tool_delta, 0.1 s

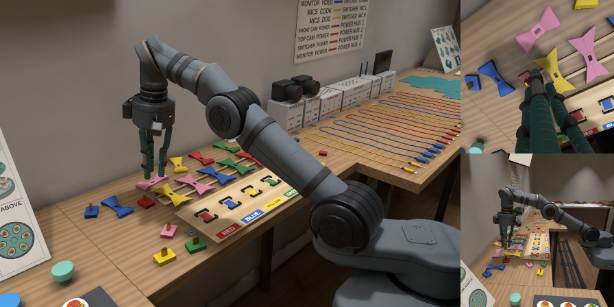R -198 438 826, -10 99 4, 53 2 85, 27. Base. Camera 1383, 0 43 91, 100 0 0

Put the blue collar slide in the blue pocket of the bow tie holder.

R515473507502511472499 B500500500
